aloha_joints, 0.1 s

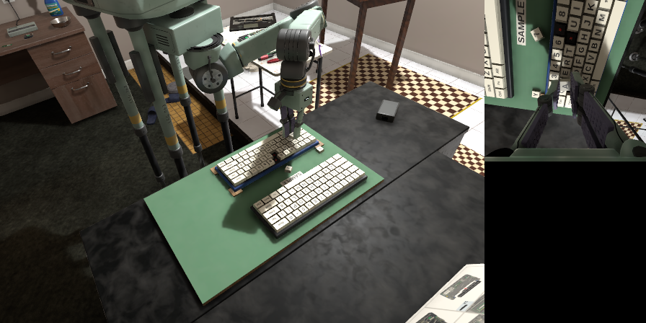R joints -60 105 67 124 65 99 28, 583 -39 81, 1 -1 -100, -99 13 -1, 16. Torso joints 590. Base. Camera 949 -620 635, -51 51 -69, 77 63 -10
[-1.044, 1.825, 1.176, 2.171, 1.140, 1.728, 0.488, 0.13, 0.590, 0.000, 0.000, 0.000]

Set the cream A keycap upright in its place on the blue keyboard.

[-1.112, 1.812, 1.175, 2.203, 1.142, 1.734, 0.668, 0.08, 0.590, 0.000, 0.000, 0.000]
